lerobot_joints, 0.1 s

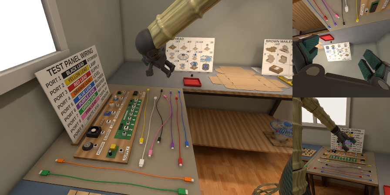R joints 157 -12 -7 110 -43 -64 -37, 653 -379 226, -13 -78 -62, 88 -37 29, 112. Torso joints 457. Camera 599 304 462, 15 -85 -51, -98 -17 0
{"j1.pos": 157.5, "j2.pos": -11.7, "j3.pos": -6.8, "j4.pos": 109.7, "j5.pos": -43.5, "j6.pos": -64.0, "j7.pos": -37.1, "grip.pos": 100, "t1.pos": 457.5}

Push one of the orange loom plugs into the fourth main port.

{"j1.pos": 156.4, "j2.pos": -11.7, "j3.pos": -1.3, "j4.pos": 111.0, "j5.pos": -55.2, "j6.pos": -62.1, "j7.pos": -36.3, "grip.pos": 100, "t1.pos": 456.9}
